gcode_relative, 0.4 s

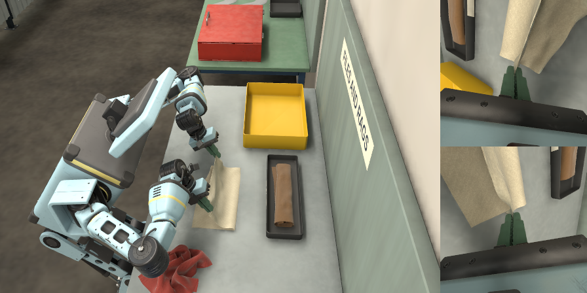R 483 -147 93, 54 0 -84, 84 1 54, 2. L 482 141 90, 52 0 -85, -85 -1 -52, 2. Base. Camera 655 -1167 1276, -9 75 -65, 99 10 -3

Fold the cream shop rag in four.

T1 G91 G1 X4.1 Y-0.6 Z11.0 A1.2 B1.4 C0.0 S0.0
T2 G91 G1 X4.0 Y-0.1 Z10.8 A-0.9 B1.2 C-0.5 S0.3
